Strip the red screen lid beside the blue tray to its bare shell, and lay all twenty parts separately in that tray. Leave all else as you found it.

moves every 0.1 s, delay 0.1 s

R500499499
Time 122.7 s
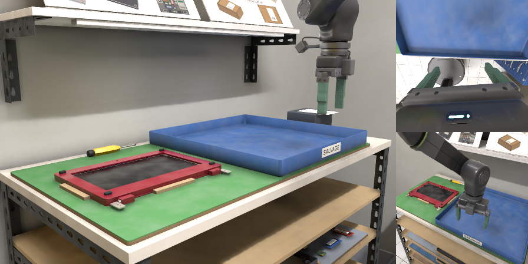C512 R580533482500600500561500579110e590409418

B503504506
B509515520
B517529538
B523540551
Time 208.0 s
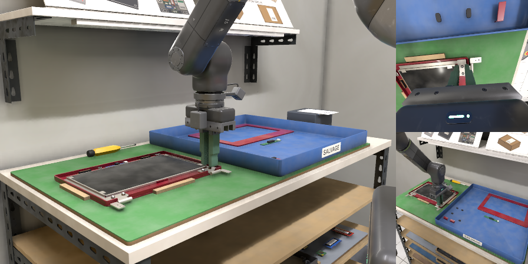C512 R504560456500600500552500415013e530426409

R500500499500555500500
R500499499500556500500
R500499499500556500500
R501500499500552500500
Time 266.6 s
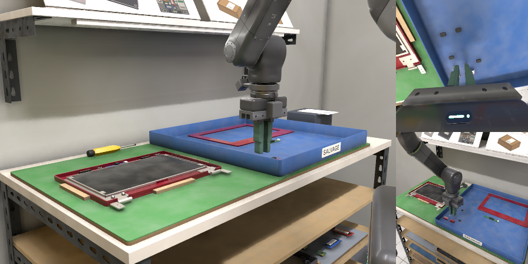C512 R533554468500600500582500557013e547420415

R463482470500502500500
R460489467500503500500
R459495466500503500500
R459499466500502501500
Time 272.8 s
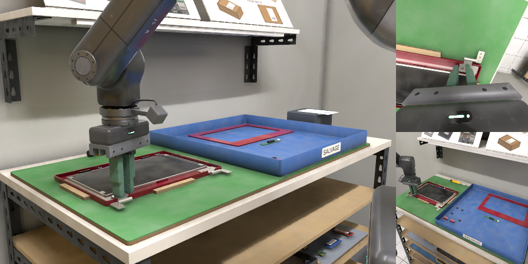C512 R464562415500600500451500413013e509429383

hold
hold
R501495500500523500500
R500492500500546500500
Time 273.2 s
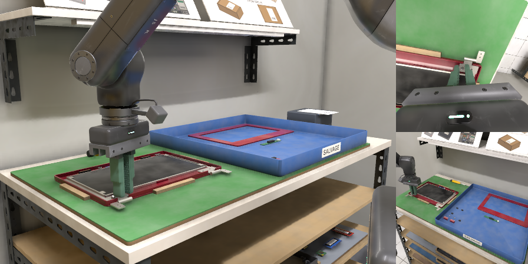C512 R464562416500600500439500421013e509429383

R500494500500553500500
R501498500500554500500
R501500500500554500500
R501500499500554500500
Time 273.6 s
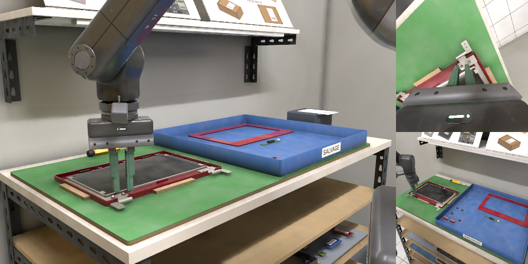C512 R464560416500600500400500491013e510428383

R501499499500554500500
R501499500500554500500
R501499500500554500500
R501499500500554500500
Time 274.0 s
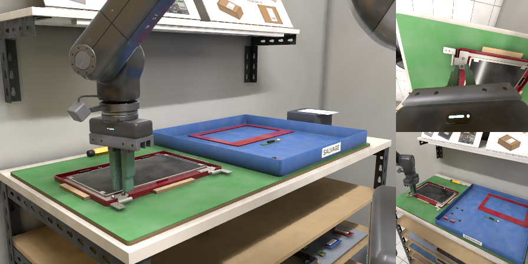C512 R464560416500600500426500568013e510428383

R501499500500554500500
R501500500500554500500
R501500499500554500500
R500499499500554500500
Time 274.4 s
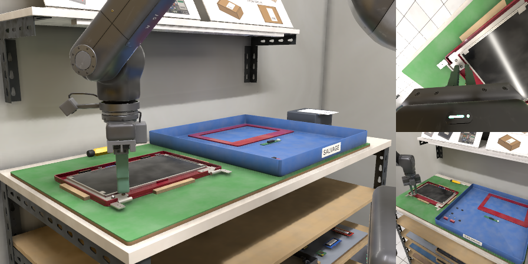C512 R464560416500600500500500600013e510428383

R500499500500554500500
R501500500500554500500
R501502500500554500500
R501504500500550500500
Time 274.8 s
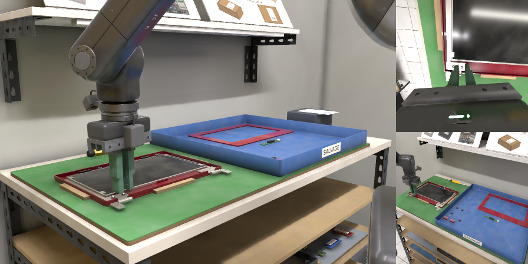C512 R464561416500600500574500567013e510429383

R501504499500531500500
R501502499500511500487
hold
hold
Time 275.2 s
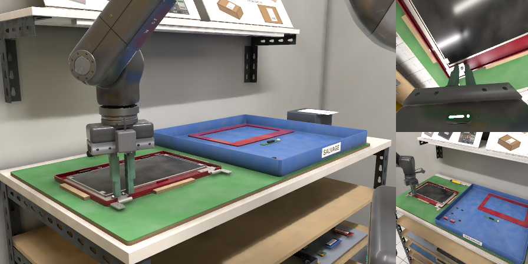C512 R464562415500600500590500544013e509429383

hold
hold
hold
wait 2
R501499500500477501500
